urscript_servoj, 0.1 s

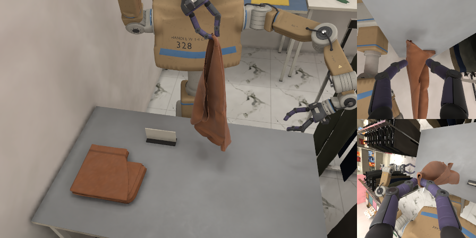R joints 153 3 -106 64 -51 56 -78, 398 42 691, 30 56 -77, -1 -81 -59, 0, tips 0 -4 147, 0 12 148. L joints 99 51 -134 55 -42 76 -68, 427 375 272, -3 -79 -61, 100 -5 0, 39, tips 0 28 146, 0 -27 147. Torso joints 628. Base. Camera 1207 -50 1177, -67 -3 -74, -1 100 -4
servoj([2.6770, 0.0484, -1.8580, 1.1116, -0.8888, 0.9689, -1.3594]) # right
rq_move(255) # right
set_thumb([0.000, -0.004, 0.147]) # right
set_index([0.000, 0.012, 0.148]) # right
servoj([1.7313, 0.8862, -2.3369, 0.9561, -0.7280, 1.3304, -1.1802]) # left
rq_move(175) # left
set_thumb([0.000, 0.028, 0.146]) # left
set_index([0.000, -0.027, 0.147]) # left
set_torso([0.628])
set_base([0.000, 0.000, 0.0000])

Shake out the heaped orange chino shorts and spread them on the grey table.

servoj([2.6902, 0.0147, -1.8585, 1.0708, -0.9573, 0.9714, -1.2453]) # right
set_thumb([0.000, 0.025, 0.128]) # right
set_index([0.000, -0.032, 0.118]) # right
set_thumb([0.000, 0.028, 0.147]) # left
set_index([0.000, -0.028, 0.147]) # left
